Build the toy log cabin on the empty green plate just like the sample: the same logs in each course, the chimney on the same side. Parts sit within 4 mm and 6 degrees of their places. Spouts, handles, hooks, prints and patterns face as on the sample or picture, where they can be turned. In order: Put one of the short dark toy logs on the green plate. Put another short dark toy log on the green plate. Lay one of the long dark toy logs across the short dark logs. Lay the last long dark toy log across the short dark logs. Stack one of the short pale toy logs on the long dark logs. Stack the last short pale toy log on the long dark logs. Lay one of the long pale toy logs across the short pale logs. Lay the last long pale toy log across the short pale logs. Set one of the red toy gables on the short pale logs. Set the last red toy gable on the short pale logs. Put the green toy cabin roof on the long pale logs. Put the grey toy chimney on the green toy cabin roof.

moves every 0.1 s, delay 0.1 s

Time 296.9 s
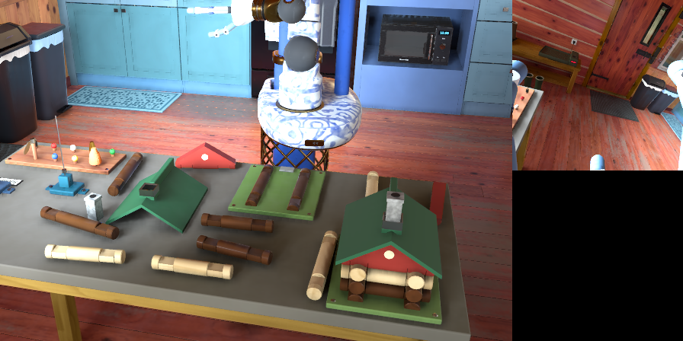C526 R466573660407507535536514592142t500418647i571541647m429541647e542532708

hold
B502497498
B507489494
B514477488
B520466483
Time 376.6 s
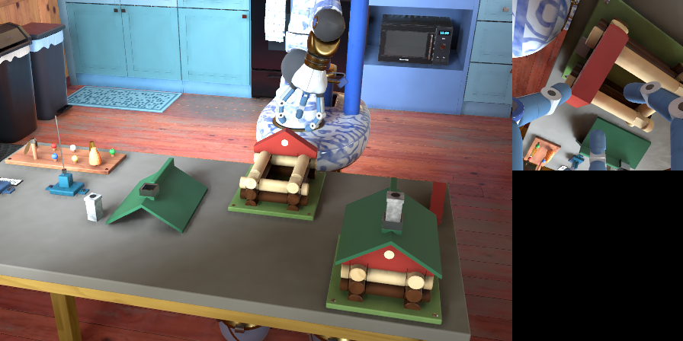C526 R527629592475597507480502402060t500462647i533519646m467519647e540532660

R529492488497496499500
R546490482495493498500i503502500
R552495479494492497500
R553501478494491497500
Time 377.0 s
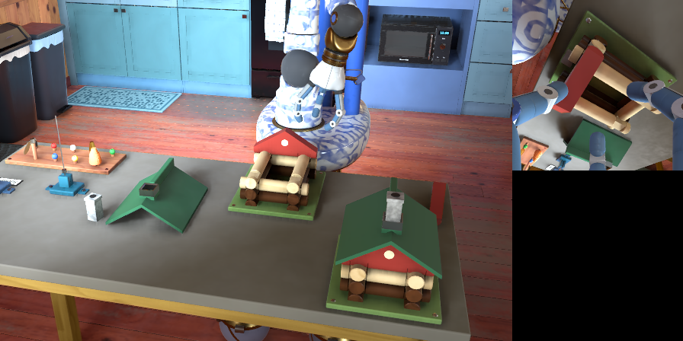C526 R541626587476597500487497401067t500458647i536521646m464521646e538532658

R553505477494491497500
R553509478493491497500
R553512479493491497500
R553513479493491497500
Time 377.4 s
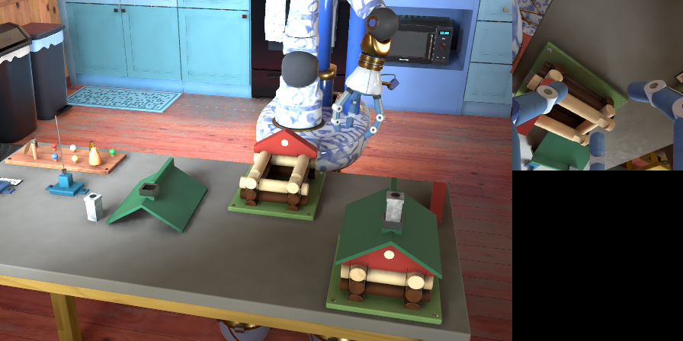C526 R563629577480597489499489401068t500458647i536521646m464521646e537532648

R553515478493492498500
R553517479493492498500
R552519479493492498500
R551520479493491498500
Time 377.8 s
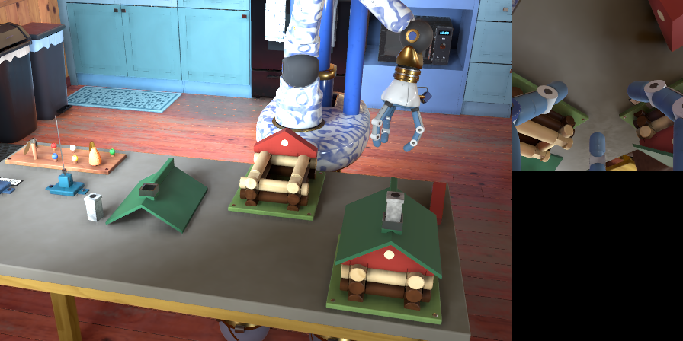C526 R585635568483596479510480402068t500458647i536521646m464521646e540537631

R550521480493491498500
R546522481493492499500
R539523484494494499500
R528519489495496499500
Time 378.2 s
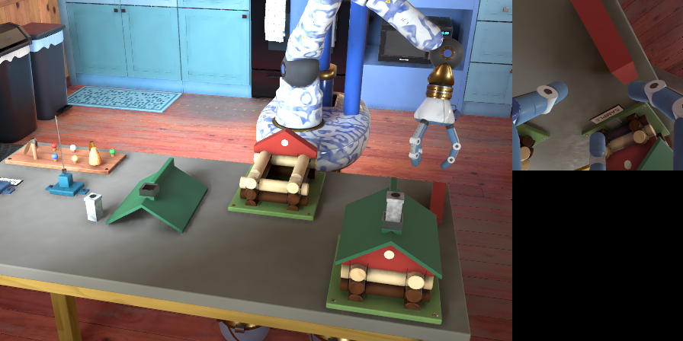C526 R605644560487594469520472406068t500458647i536521646m464521646e550545617

R513509494
R503502499
R500500500500499499500
Re496500498
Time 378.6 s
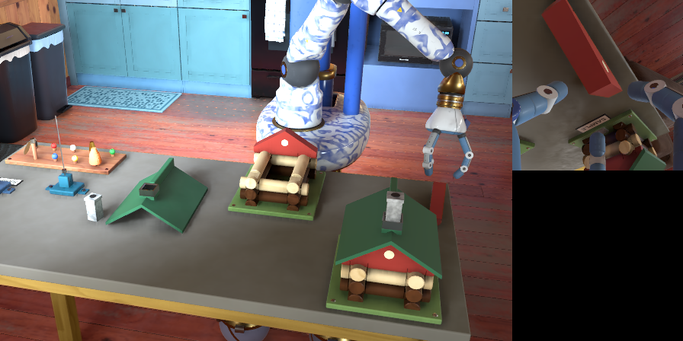C526 R611648558488593466522469408068t500458647i536521646m464521646e556550613

hold
hold
hold
R499511500t500505500i496498500m504498500
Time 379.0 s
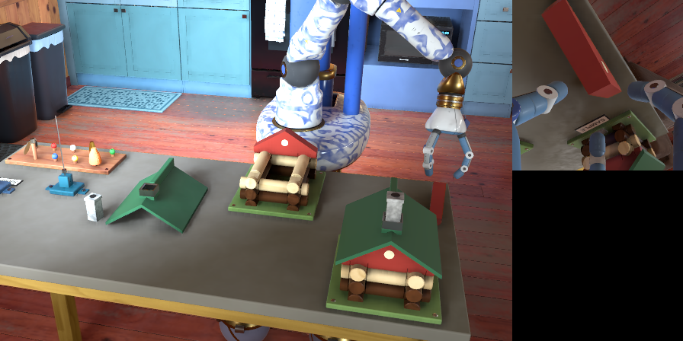C526 R611648558489593466523469408068t500458647i536521646m464521646e555550612

R498522500499501499500t500504499
R499527499t500502500i499499500m501499500
R499524500t500505500i496497500m504498500
R499520500t500510500i491495500m509495500
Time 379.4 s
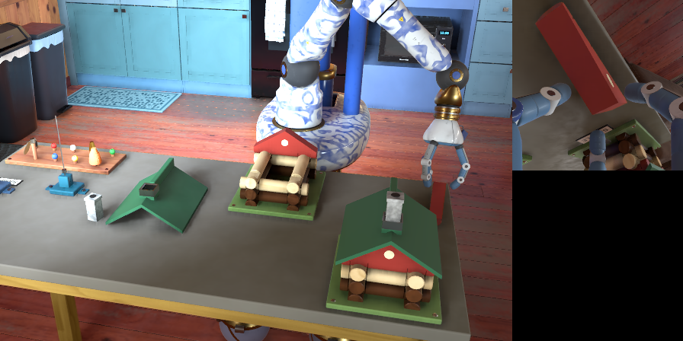C526 R610657558489593465522468408061t500462646i533519646m466519647e557552610

R500515501t500512500i490494500m510494500
R500509500t500512500i490494500m510494500
R500505500t500510500i490494500m510494500
Rt500501499i497498499m502499499
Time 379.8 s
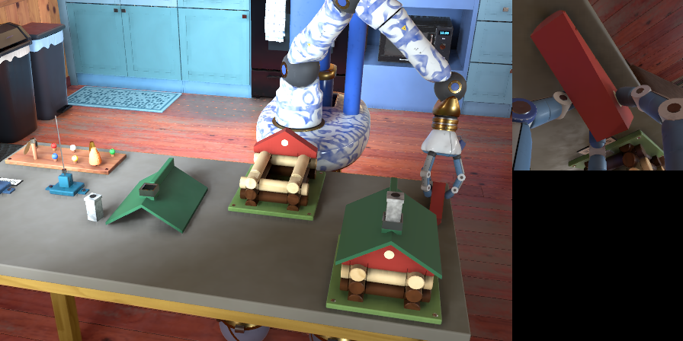C526 R610662558490593465522468408038t500475647i525515647m477513647e559555608

Rt500502497i492494495m504499497
Rt500505496i488491493m507498495
Rm507499497
R499498500t500505498i489492495m506501498
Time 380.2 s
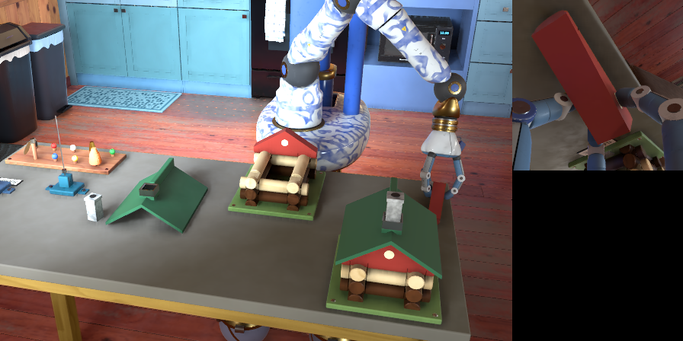C526 R610663558490593465522468408034t500476645i524514646m479510645e559555608

R495492500500502500500t500504499i491493496
R488484500500505500500
R476478501500511500500i490492496m506502499
R466476502500515500500
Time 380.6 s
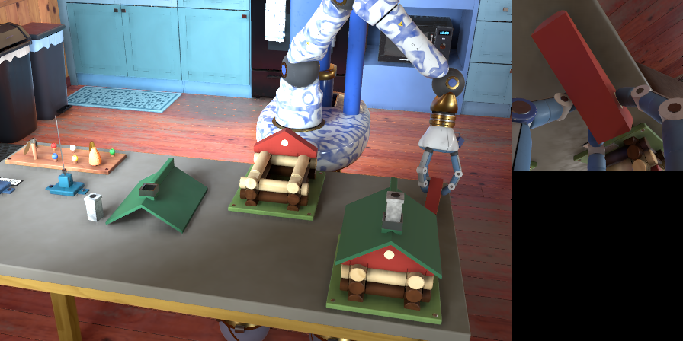C526 R607659558488593466517468407035t500476645i525514646m479510645e557553610

R459477502500518500500e479483515
R457478502501519501500t500505498i489495496m506498498
R457480502501520501500
R458481502500519500500
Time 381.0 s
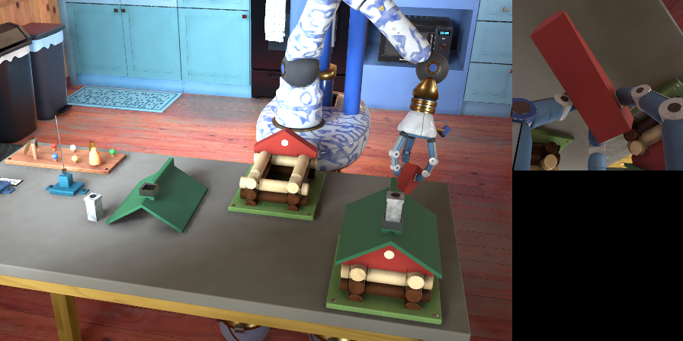C526 R590649559480593470493468405034t500476645i525514646m480510645e549546616

R457482502500519500500i490494496
R457482502500519501500t500504499i490493496
R457484502500519501500
R457485502500519501500
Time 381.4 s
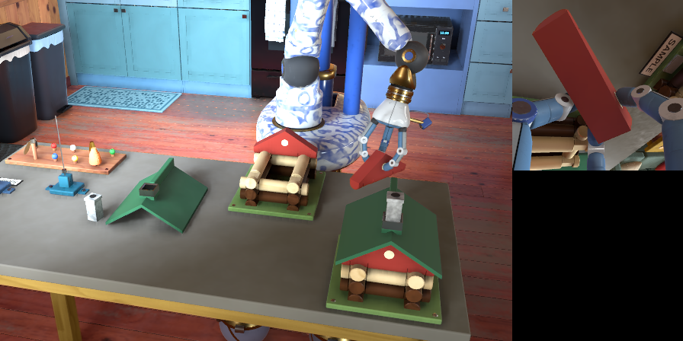C526 R571642560473593477467468411034t500477645i525514646m480509645e543540624

R458485502501519500500m506500498
R458486502501519500500
R457487502500519501500
R457488501500519501500
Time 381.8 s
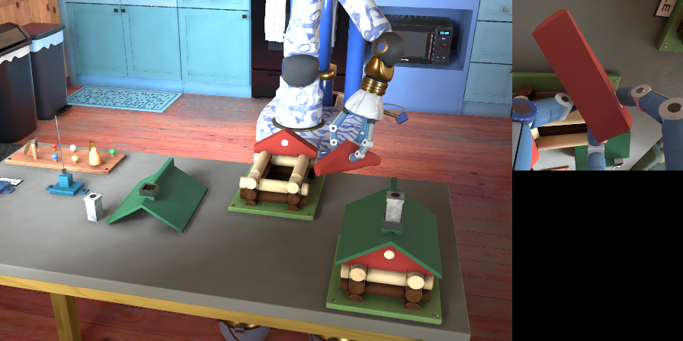C526 R553636561468594485444469423034t500477645i525514646m480509645e538537630

R457489502500519501500
R457490502500519500500
R458493502500519500500
R458495501500519500500m506501498
